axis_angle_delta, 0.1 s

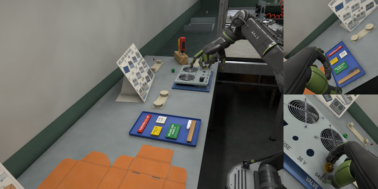R 492 -411 72, 1 0 -100, 97 23 1, 31, tips 15 24 125, 24 70 126, 7 70 126, -10 40 66, -21 39 59. L 404 265 329, -1 -1 -100, -100 1 1, 61, tips 14 -6 125, 19 -31 88, 4 -132 119, -9 -33 68, -19 -34 62. Base. Camera 339 1193 690, 35 -81 -47, -93 -36 -7

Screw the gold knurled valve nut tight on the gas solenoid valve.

right position: 0.1 -0.1 -0.1; rotation: 0.00 0.00 1.00 15.9; thumb: 0.0 0.0 0.0; index: 0.0 0.0 0.0; middle: 0.0 0.0 0.0; ring: 0.0 0.0 0.0; little: -0.1 0.0 -0.1
left position: 0.0 0.0 0.0; gripper: 6.1; thumb: 0.0 0.0 0.0; index: 0.0 0.0 0.0; ring: 0.0 0.0 -0.1; little: 0.1 0.0 0.0
base: 0.0 0.0 0.0
